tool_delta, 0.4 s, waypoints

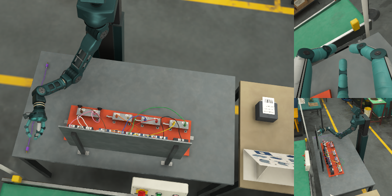R -517 1780 497, -19 50 -84, -46 71 53, 31, tips 0 -24 153, 20 12 152, -21 12 152. Base. Camera 1927, 6 92 38, 100 -6 0

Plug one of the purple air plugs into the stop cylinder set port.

R492589548491485553501t500500500i501500501m500500500 B500500500
